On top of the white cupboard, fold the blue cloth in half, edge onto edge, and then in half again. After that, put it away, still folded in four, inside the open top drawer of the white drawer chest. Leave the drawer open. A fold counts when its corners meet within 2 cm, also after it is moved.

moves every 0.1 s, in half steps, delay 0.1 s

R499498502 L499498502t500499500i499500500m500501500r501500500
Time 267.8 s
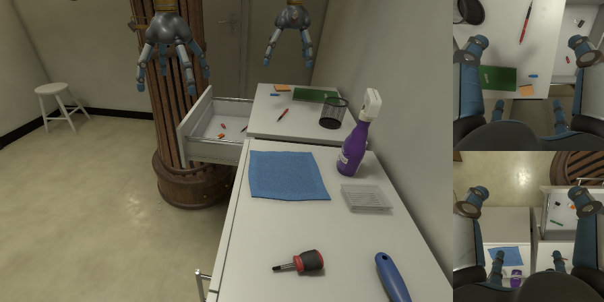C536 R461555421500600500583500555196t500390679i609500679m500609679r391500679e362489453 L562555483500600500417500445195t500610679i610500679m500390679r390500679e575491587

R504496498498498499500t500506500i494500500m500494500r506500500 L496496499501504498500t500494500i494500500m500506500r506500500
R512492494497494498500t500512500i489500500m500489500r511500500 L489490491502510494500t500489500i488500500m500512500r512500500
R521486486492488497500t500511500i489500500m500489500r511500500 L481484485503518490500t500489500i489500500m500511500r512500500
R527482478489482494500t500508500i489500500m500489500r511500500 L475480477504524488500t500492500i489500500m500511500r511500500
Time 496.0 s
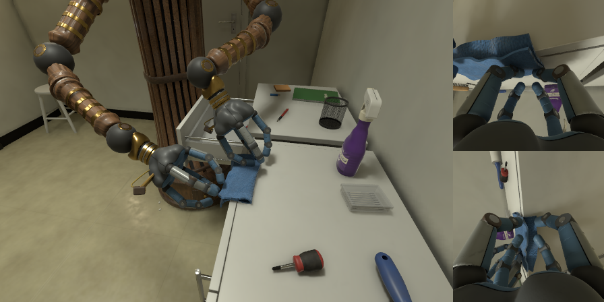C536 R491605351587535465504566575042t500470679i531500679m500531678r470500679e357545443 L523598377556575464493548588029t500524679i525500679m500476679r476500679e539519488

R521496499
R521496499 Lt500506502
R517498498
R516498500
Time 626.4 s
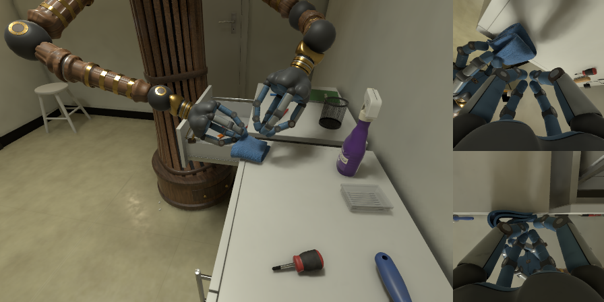C536 R512596403591538482540434564004t500488680i527500679m501511679r485502681e353529432 L528579385450577460586545478013t500516679i517501679m500484679r484500679e579521517

hold
hold
L481494492
L461490482
L449488475
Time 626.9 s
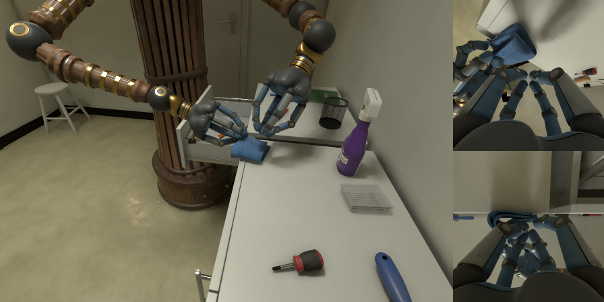C536 R512596403591538482540434564004t500488680i527500679m501511679r485502681e353530433 L526579384450577460586545478013t500516679i517501679m500484679r484500679e579521516

L445488472e470486461
R500498503 L445488472e468484460
L450488476e468490462
L459490481e472494471
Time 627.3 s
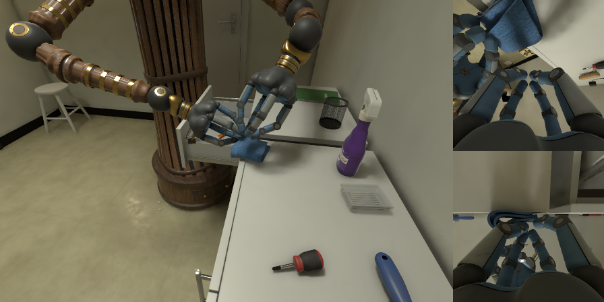C536 R512596403591538482540434564004t500488680i527500679m501511679r485502681e353529433 L514577378450577461586545478013t500516679i517501679m500484679r484500679e573518508

L470492486e477494477
L485494493
hold
L502498504
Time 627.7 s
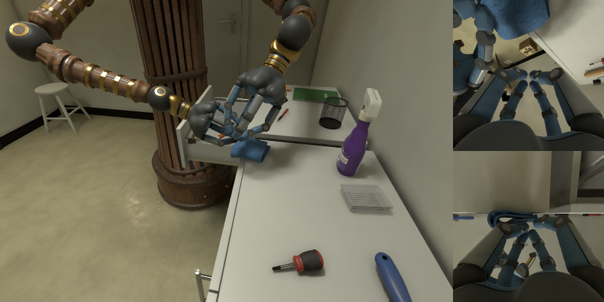C536 R512595403591538482540434564004t500488680i527500679m501511679r485502681e353529433 L507576374450577460586545478013t500516679i517501679m500484679r484500679e569516504

hold
L503498505
L519502515
L537504524
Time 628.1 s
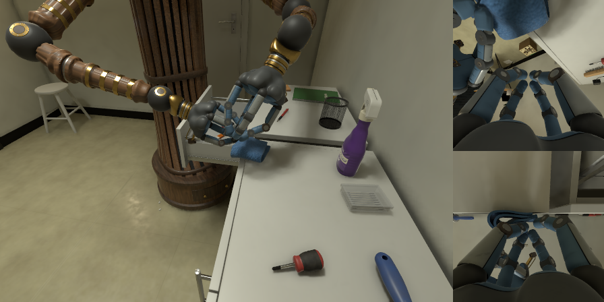C536 R512596403591538482540434564004t500488680i527500679m501511679r485502681e353529433 L508576374450577460586545478013t500516679i517501679m500484679r484500679e569517504

L551506530
L555508533e525508530
R500496503496498505500 L554510535e525508530
R502494501493496509500 L551508532e521508529
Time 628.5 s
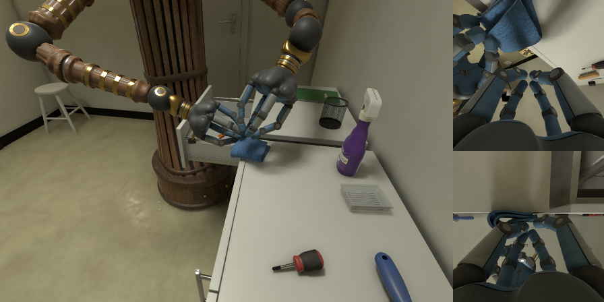C536 R512596403591538482540434564004t500488680i527500679m501511679r485502681e353529433 L518578380450577460587545478013t500516679i517501679m500484679r484500679e575519511

R502492501491496511500 L540506527
R501492498491496511500 L531502519
R502494501490494513500 L514500511
R502492501490494513500
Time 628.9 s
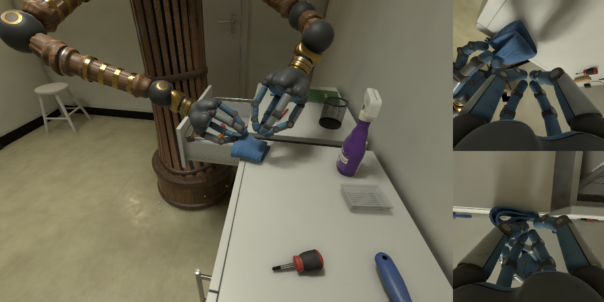C536 R512595403588543482543441569004t500488680i527500679m501511679r485502681e355521426 L527579385450577460586545478013t500516679i517501679m500484679r484500679e579521517

R504492501491494511500 L500498503
R506492499491494511500e537444463
R507492501493496512500
R510492500493496512500
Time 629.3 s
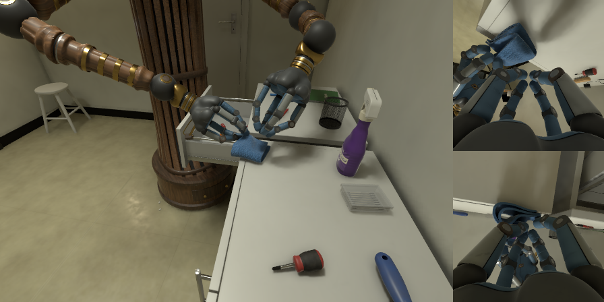C536 R513594402585550483544450575004t500488680i527500679m501511679r485502681e361509419 L528579385450577460586545478013t500516679i517501679m500484679r484500679e579521517

R510494500493494512500
R508494499493494512500
R506494499
hold
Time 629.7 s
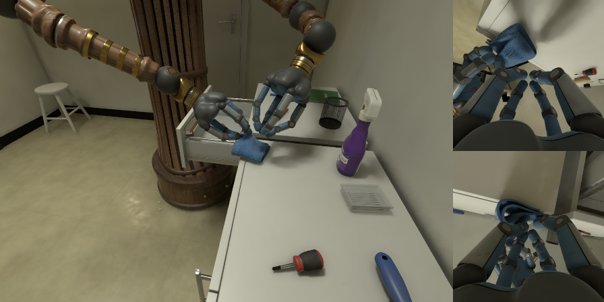C536 R514593402581556483545458579004t500488680i527500679m501511679r485502681e369497412 L528579385450577460586545478013t500516679i517501679m500484679r484500679e579521517

hold
hold
R501500506497498498500
R501502508492496494500
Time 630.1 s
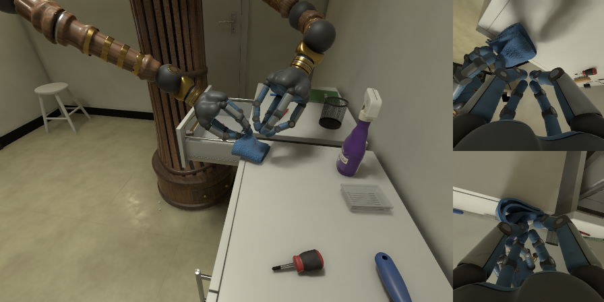C536 R515593401580557483546459579004t500488680i527500679m501511679r485502681e370496412 L527579385450577460586545478013t500516679i517501679m500484679r484500679e579521517

R500502510492496491500
R500502510492496491500
R500502510490496490500
R503500510492496491500
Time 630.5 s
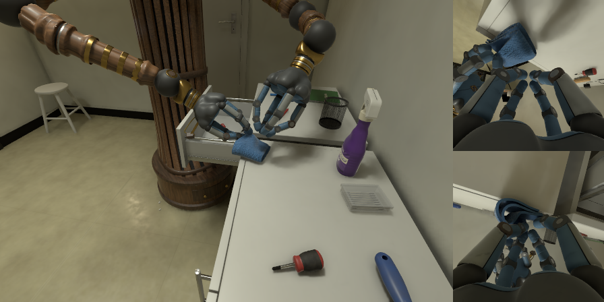C536 R515593403584552483541461583004t500488680i527500679m501511679r484502681e365505415 L528579385450577460586545478013t500516679i517501679m500484679r484500679e579521517

R501500506495498493500
hold
hold
R500498503
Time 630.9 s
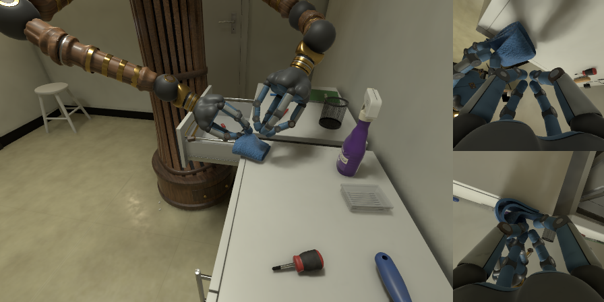C536 R515593404587547482538463585004t500488680i527500679m501511679r484502681e361512420 L528579385450577460586545478013t500516679i517501679m500484679r484500679e579521517

Rm499508501r492498501
hold
Rm500508501r492498501
Rm500508500r492499500
Rm500508500r492500500
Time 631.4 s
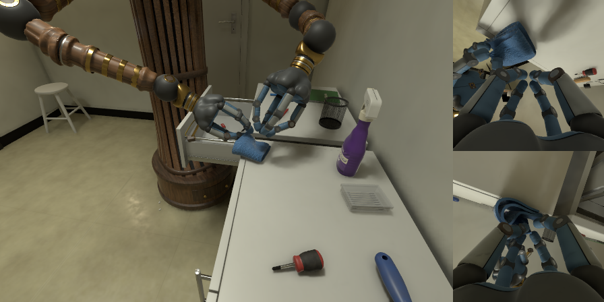C536 R515593404587547482538463585009t500490679i527500679m500518680r477500682e361512420 L528579385450577460586545478013t500516679i517501679m500484679r484500679e579521517

Rm500508500r492500500
Rm500508500r495500499
Rm500505499r498500498
Rr501500497
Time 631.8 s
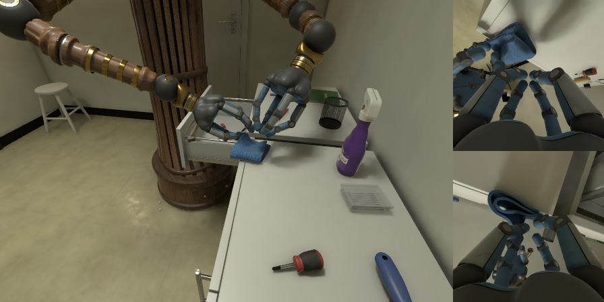C536 R515593404587547482538463585018t500490679i527500679m500527680r469500682e361512420 L528579385450577460586545478013t500516679i517501679m500484679r484500679e579521517

hold
hold
hold
R500496513506502499500
R500496526508506499500
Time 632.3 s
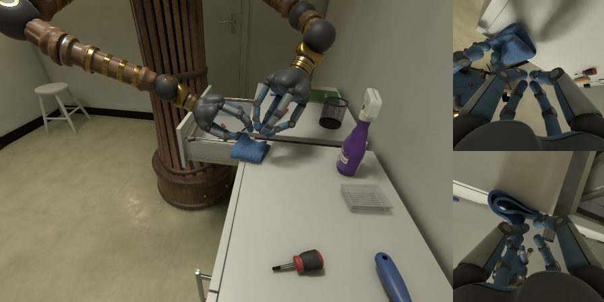C536 R515593404587547482538462585020t500490679i527500679m500530679r470500679e361512420 L528579385450577460586545478013t500516679i517501679m500484679r484500679e579521517

R498496532511508499500
R495496532512506497500
R494496523510504497500
hold
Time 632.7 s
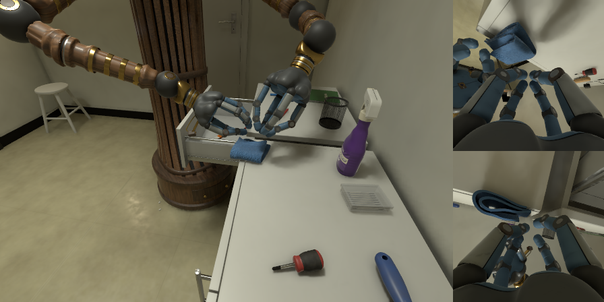C536 R514593410586547482541454579020t500490679i527500679m500530679r470500679e360514421 L528579385450577460586545478013t500516679i517501679m500484679r484500679e579521517

hold
R500498503
hold
R489498507504502498500
R473496512511506496500
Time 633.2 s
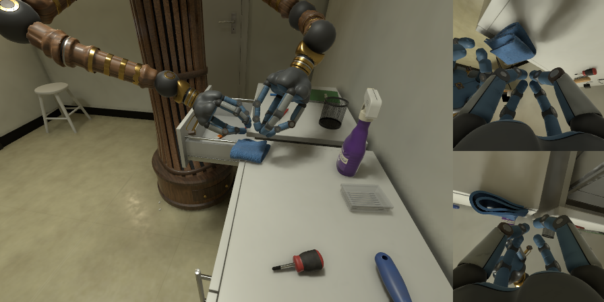C536 R514593411587547482541453578020t500490679i527500679m500530679r470500679e359515422 L528579385450577460586545478013t500516679i517501679m500484679r484500679e579521517

R461496510515510494500
R458496508516510492500
R460498496516508492500 L500502510500508500500
R464498484512506491500 L501508518500520500500
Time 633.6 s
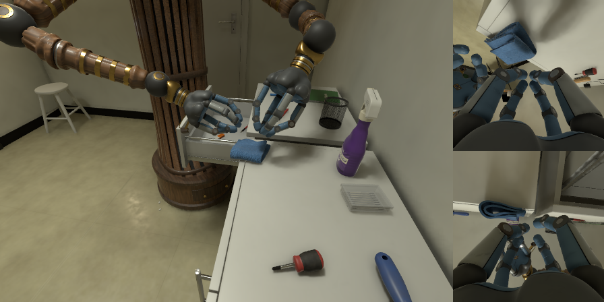C536 R505592412588545482544442569020t500490679i527500679m500530679r470500679e350518428 L527579386449577461586545477013t500516679i517501679m500484679r484500679e579521517

R470496479509504492500 L503514522501526498500
R478496480505502494500 L500516526501530498500
R487498487502502497500 L499516527501532498500
L499516527501530498500
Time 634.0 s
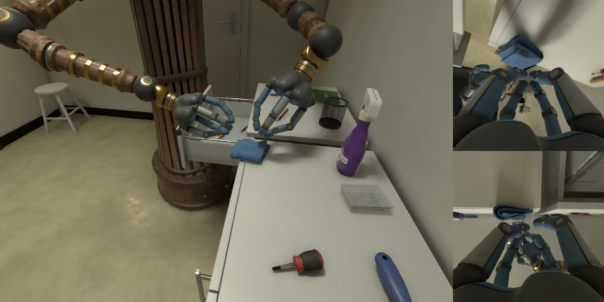C536 R499592407589541481543436564020t500490679i527500679m500530679r470500679e342521434 L527583391443577472580545460013t500516679i517501679m500484679r484500679e577521515

L500514526500530497500
L500514526500530497500e481486470
L500520523502526497500
L501528521502520497500
